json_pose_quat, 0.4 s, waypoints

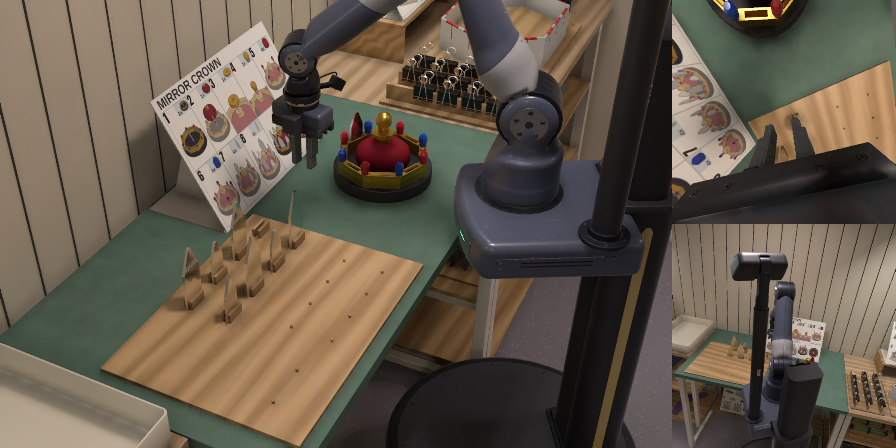R 462 -86 166, -1 -1 -100, -80 59 0, 24. Base. Camera 455 1448 1119, -3 -81 -59, -100 4 -1
{"arm": {"position": [0.462, -0.086, 0.166], "rotation": [0.005, 0.451, -0.893, 0.002], "gripper": 0.024}, "base": [0.000, 0.000, 0.000]}

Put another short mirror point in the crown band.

{"arm": {"position": [0.518, 0.037, 0.147], "rotation": [0.002, 0.507, -0.862, 0.001]}}
